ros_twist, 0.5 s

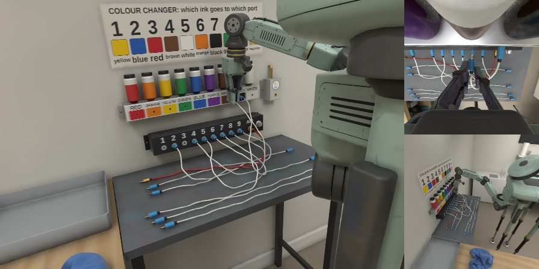R 749 -81 243, 15 0 -99, 0 -100 0, 12. Base. Camera -10 360 416, 88 -35 -33, -40 -91 -8

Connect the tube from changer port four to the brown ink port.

twist: {linear: {x: 0.006, y: 0.001, z: -0.001}, angular: {x: 0.00, y: -0.01, z: 0.01}}
gripper: {position: 0.000}
cmd_vel: {linear: {x: 0.000, y: 0.000}, angular: {z: 0.000}}
